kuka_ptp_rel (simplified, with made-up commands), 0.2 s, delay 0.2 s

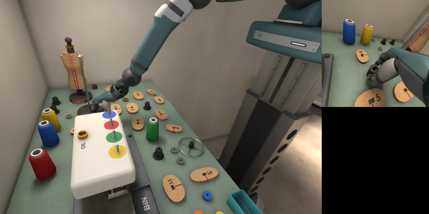R joints 20 89 61 -12 31, 714 -201 34, 23 24 -94, 72 -69 0, 13, tips 15 27 125, 15 68 126, 6 43 74. Torso joints 866. Base. Camera 721 400 478, -37 -76 -54, -92 39 7

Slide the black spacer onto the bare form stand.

PTP_REL {A1 0.20, A2 0.44, A3 1.53, A4 -4.13, A5 6.33}
GRIP(0.0)
SET_thumb({thumb_x 0.1, thumb_y 2.2, thumb_z -0.1})
SET_index({index_x 0.5, index_y -1.9, index_z -0.1})
SET_middle({middle_x 0.0, middle_y 0.1, middle_z -1.0})
